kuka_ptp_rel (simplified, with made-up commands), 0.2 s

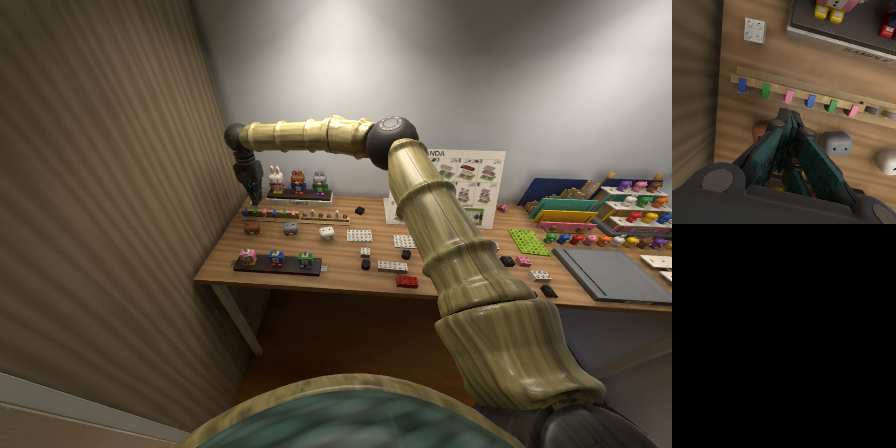R joints 103 11 72 67 -72 -81 -104, 896 67 885, 1 -1 -100, -41 -91 0, 0. Torso joints 520. Base. Head -16 41. Camera 129 -24 1376, 72 -21 -66, -28 -96 0

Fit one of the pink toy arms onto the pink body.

PTP_REL {A1 0.26, A2 0.19, A3 -0.01, A4 0.57, A5 -0.01, A6 0.05, A7 0.34}
